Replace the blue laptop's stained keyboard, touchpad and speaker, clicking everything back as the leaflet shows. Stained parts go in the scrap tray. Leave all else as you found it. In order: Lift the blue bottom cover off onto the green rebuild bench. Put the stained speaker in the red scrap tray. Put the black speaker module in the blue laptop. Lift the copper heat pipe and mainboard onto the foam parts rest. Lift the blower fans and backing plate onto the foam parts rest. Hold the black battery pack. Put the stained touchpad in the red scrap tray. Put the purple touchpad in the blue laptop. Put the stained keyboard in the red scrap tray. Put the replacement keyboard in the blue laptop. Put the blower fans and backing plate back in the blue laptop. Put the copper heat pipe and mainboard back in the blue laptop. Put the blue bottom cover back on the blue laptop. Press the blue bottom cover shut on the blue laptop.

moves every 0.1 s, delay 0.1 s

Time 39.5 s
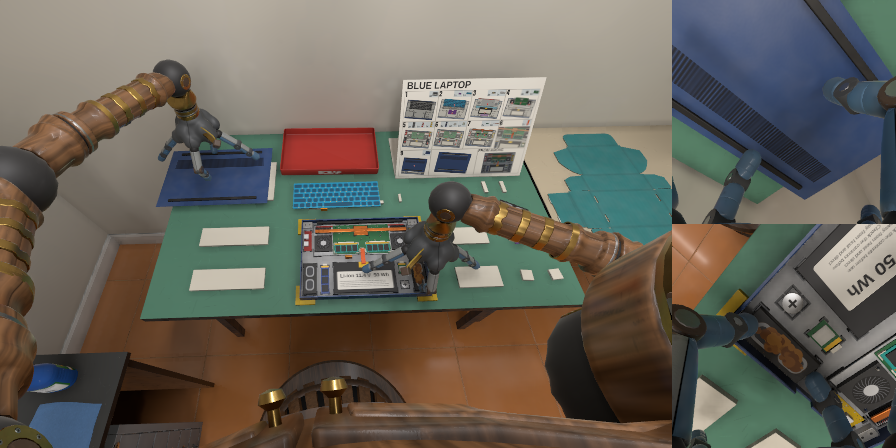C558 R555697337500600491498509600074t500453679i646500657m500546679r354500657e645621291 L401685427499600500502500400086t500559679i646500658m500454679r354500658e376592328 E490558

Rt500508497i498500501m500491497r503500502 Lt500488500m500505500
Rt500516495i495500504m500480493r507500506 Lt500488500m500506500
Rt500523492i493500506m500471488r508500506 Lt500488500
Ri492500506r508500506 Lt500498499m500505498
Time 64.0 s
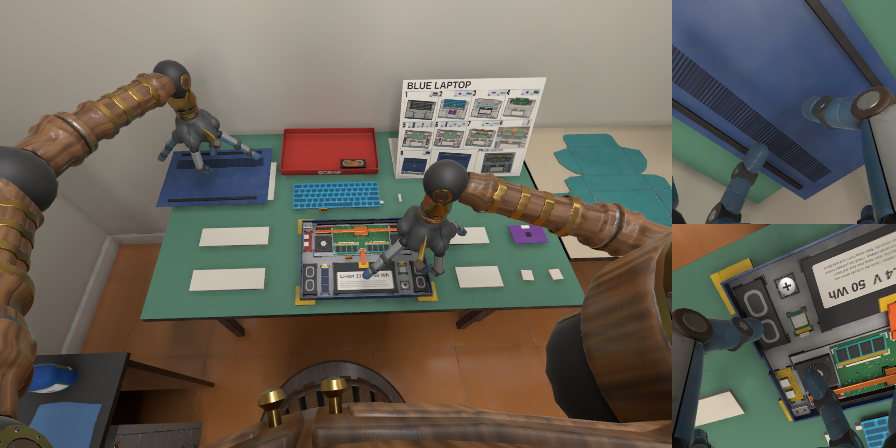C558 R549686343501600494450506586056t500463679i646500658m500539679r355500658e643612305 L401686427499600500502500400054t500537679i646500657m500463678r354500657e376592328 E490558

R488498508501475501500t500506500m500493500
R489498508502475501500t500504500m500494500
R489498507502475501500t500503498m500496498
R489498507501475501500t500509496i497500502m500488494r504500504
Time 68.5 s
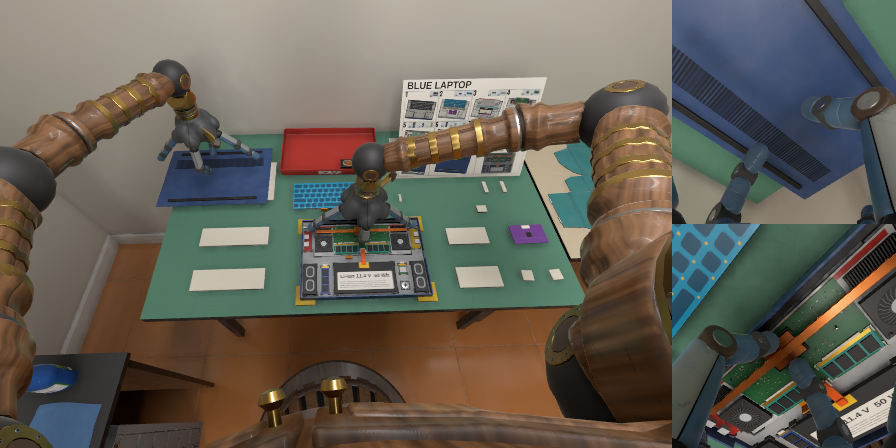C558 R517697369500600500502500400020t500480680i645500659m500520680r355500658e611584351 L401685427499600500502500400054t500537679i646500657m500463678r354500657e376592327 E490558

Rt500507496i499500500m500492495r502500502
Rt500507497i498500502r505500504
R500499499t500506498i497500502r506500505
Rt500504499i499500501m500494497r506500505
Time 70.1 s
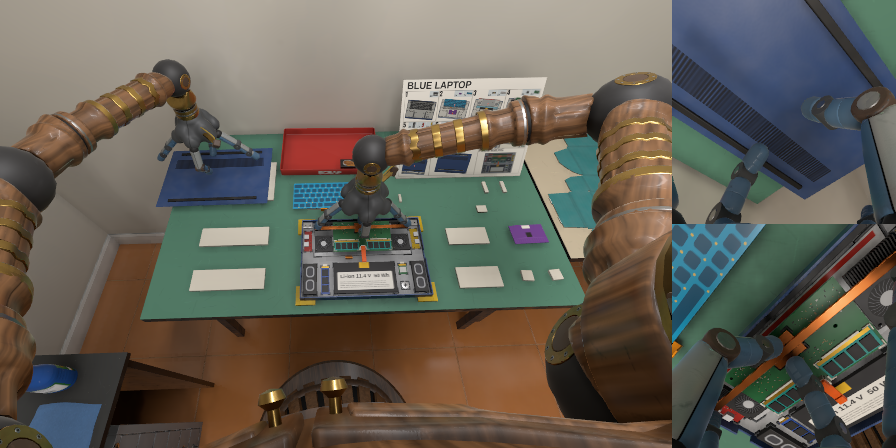C558 R517691369500600500502500400012t500485677i631500670m500516678r376500673e612580351 L401685427499600500502500400054t500537679i646500657m500463678r354500657e376592327 E490558

Rt500513492m500479487r504500502
Rt500514492i502500499m500478486r504500502
R502499499r504500502 L502499497500501500500
R511498499 L513499489500507500500
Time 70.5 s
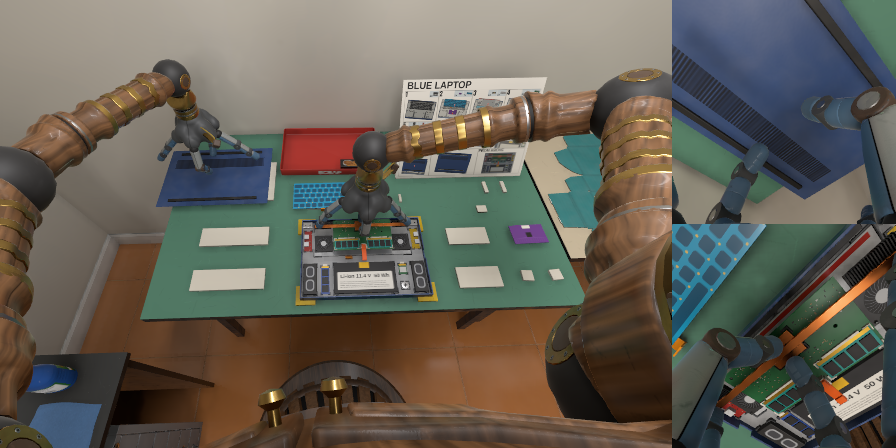C558 R517689369500600500502500400012t500485677i628500672m500516678r381500675e613579350 L401685427499600500502500400054t500537679i646500657m500463678r354500657e376592327 E490558

R522498499 L526499480500513500500
R532497498e524490486 L536499473500518500500
R538497497500501500500 L542499470500521500500
R537497497500508500500i499500500r502500501 L544500469500521499500e497501498
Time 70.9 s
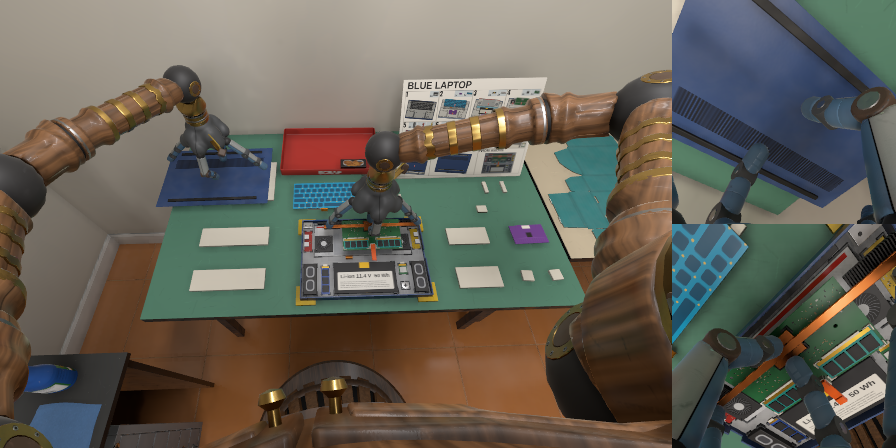C558 R528689369500600501502501400012t500485678i630500670m500516678r382500676e623576344 L413686418499600500480500402054t500537679i646500657m500463678r354500657e371593323 E490558

R533499496499515500500 L544500469499521499500
R530499495499518500500i498500501 L543500469499522500500
R529499494500519500500i494500503 L543500469499522499500
R529498493500519499500 L543500469499522499500e507500505
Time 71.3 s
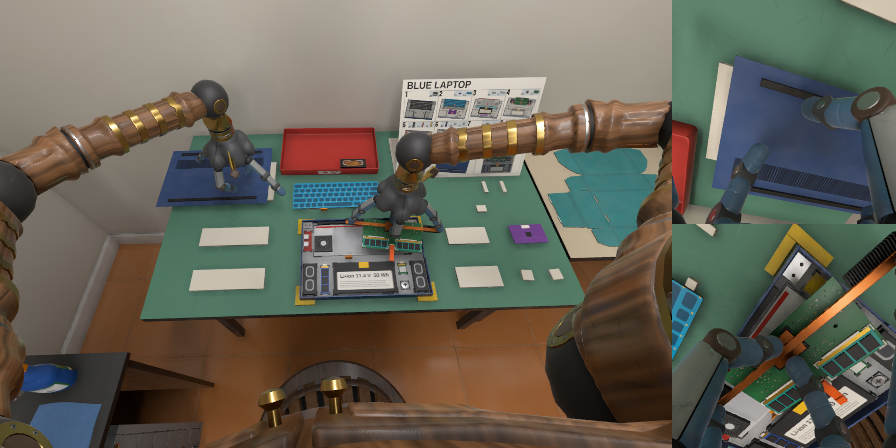C558 R542688367499600500480500402012t500485678i628500671m500516678r383500677e634576334 L432686404499600501449500414054t500537679i646500657m500463678r354500657e369593323 E490558

R529498491500519499500i495500503 L543500469499522500500e509498507
R529499491500519500500i495500503 L543500469499522500500e511500508
R529500491500519500500 L543500468499521499500e512503508
R529499491499519500500i497500501 L542499469499521499500e513501509
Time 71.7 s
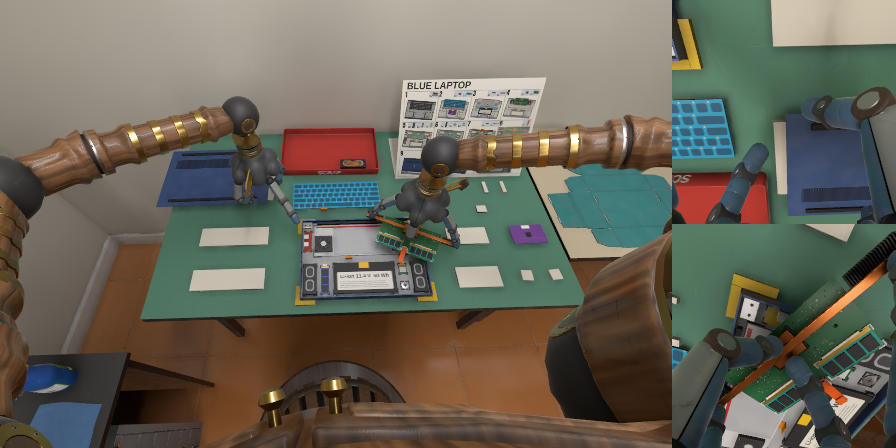C558 R555689364500600500452500412012t500485678i622500675m500516678r383500677e644577322 L451686391499600501424500436054t500537679i646500657m500463678r354500657e373593326 E490558

R528499490499519500500 L542500469499522499500e516501511
R527499490500518500500 L543500469499522500500e519501512
R527498490500518499500i496500502 L543500469500521500500e521501513
R528498490500519499500 L542500469500521499500e523502513
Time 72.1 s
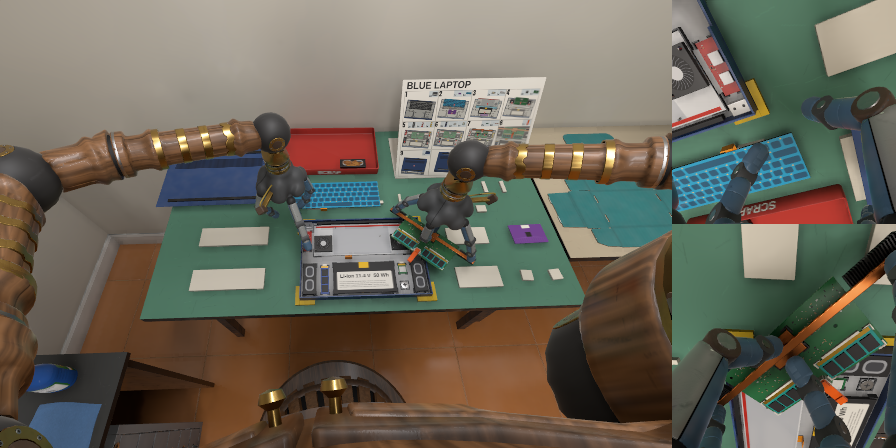C558 R568689360499600500429499429012t500485678i621500675m500516678r383500677e652577310 L469686377499600500407499464054t500537679i646500657m500463678r354500657e380593331 E490558

R528499490500519500500 L541500469499521499500e524502513
R527499490500519500500 L538499472499519500500e525501513
R527499489500519500500 L531499477500516500500e522500511
R526498489500519500500 L517499487500509499500
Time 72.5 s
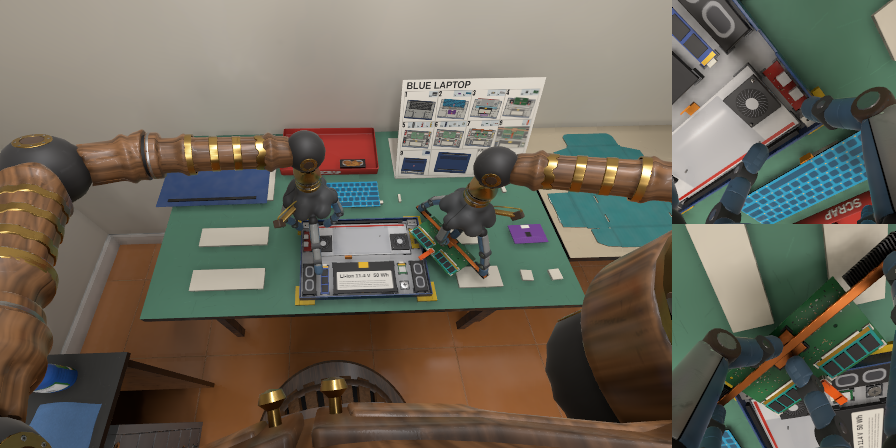C558 R578689357499600500413499450012t500485678i620500675m500516678r383500677e656577300 L485686366499600500400499491054t500537679i646500657m500463678r354500657e388593335 E490558

R526498489500518500500
R526498489500518499500
R525499489500519499500
R523502490500518500500
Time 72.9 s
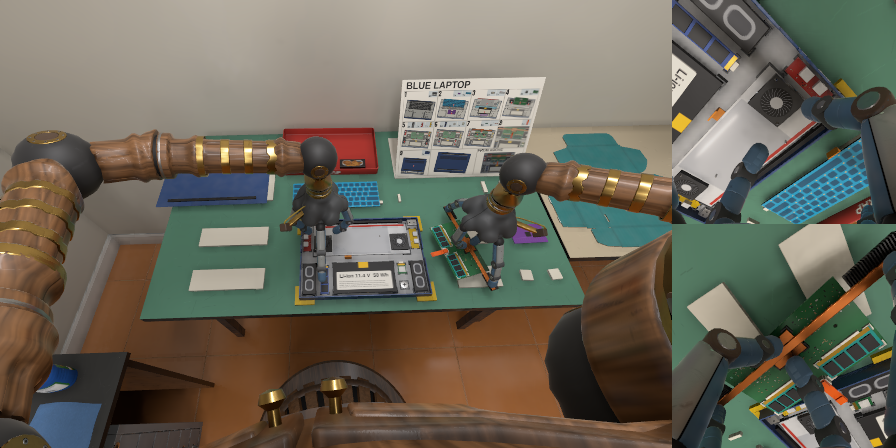C558 R592688351500600500402500480012t500485678i620500675m500516678r383500677e662578283 L489686363500600500400500499054t500537679i646500657m500463678r354500657e390593336 E490558

R519506491499515500500e504503483
R512514494499509500500
R504519498
R499517499 L499500499
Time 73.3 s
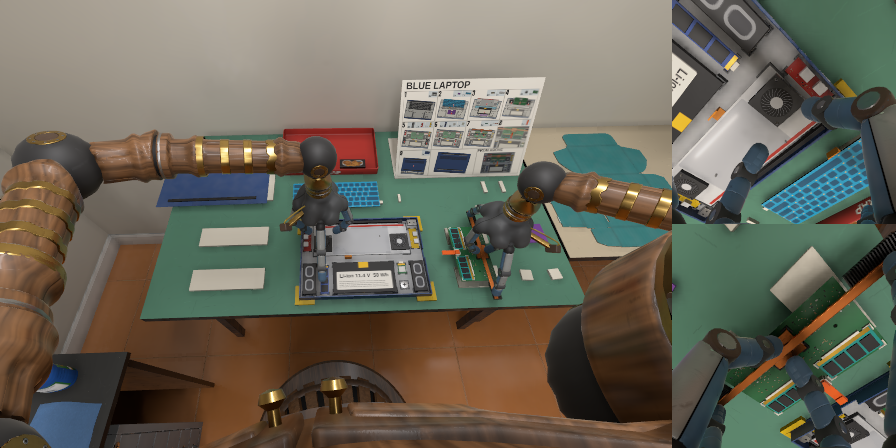C558 R598692349499600500400499498012t500485678i620500675m500516678r383500677e663580278 L489686363500600500400500499054t500537679i646500657m500463678r354500657e390593336 E490558

R499510499
R499504499
hold
hold
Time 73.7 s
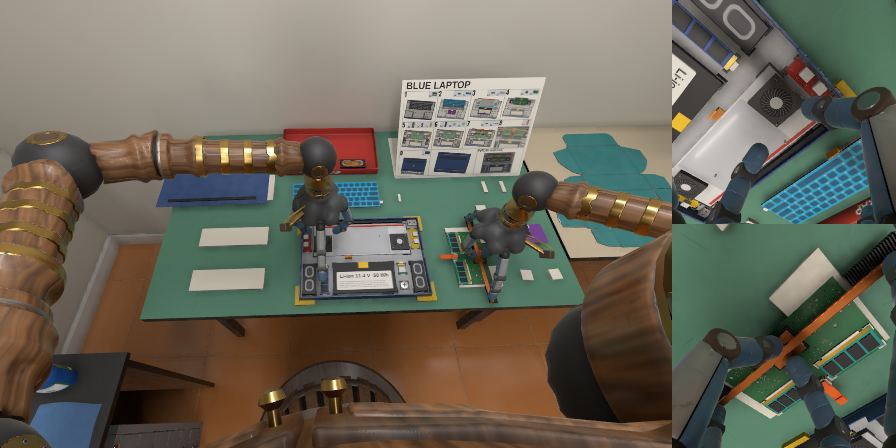C558 R598698349499600500400499498012t500485678i620500675m500516678r383500677e662584278 L489686363500600500400500498054t500537679i646500657m500463678r354500657e390593336 E490558

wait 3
R500499499500500500500t500512493i499500500m500481488r499500499
Rt500503496i506500497m500493494r494500497
Rt500492500i519500488m500506499r483500491
R499499499t500489501i517500490m500511501r475500484
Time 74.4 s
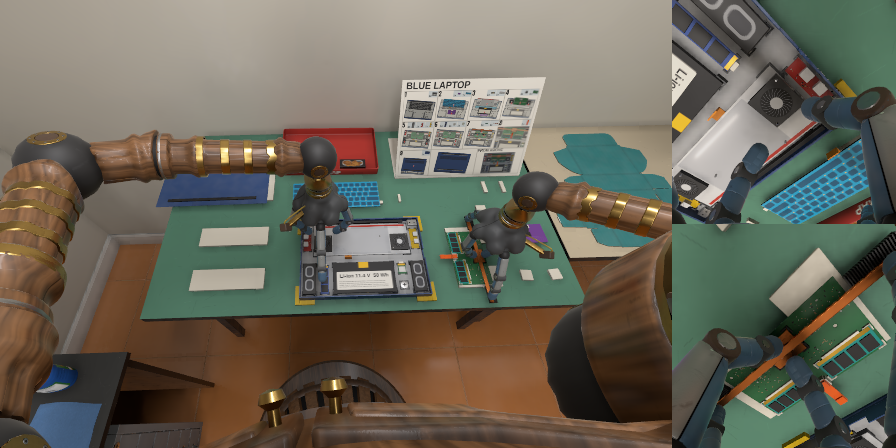C558 R599698349499600500400499498012t500484677i623500674m500516677r379500675e662584278 L489686363500600500400500498054t500537679i646500657m500463678r354500657e390593336 E490558

Rt500489503i516500489m500513503r478500484
Rt500495502i511500491m500507503r487500490
R499498499m500502501
R499496499
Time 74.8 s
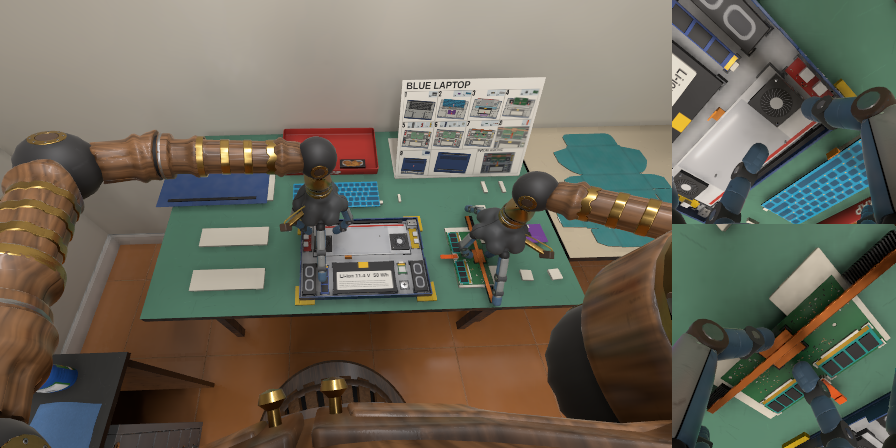C558 R599698349499600500400499498034t500473679i642500661m500527679r356500659e662584278 L489686363500600500400500498054t500537679i646500657m500463678r354500657e390593336 E490558

R499491499i504500496
R500483498
R499476498i504500496
R499473499
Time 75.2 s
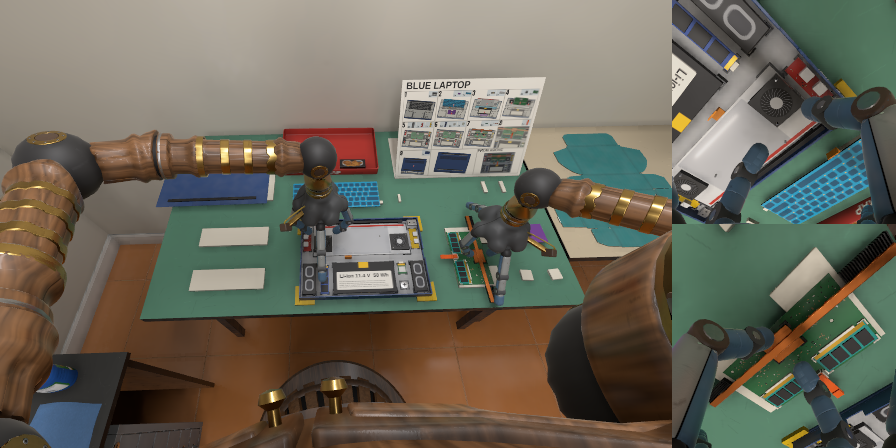C558 R598694349499600500400499498035t500473679i643500660m500527679r354500658e663581277 L489686363500600500400500498054t500537679i646500657m500463678r354500657e390593336 E490558

R499479499i505500496
R500489500
Ri502500498
hold
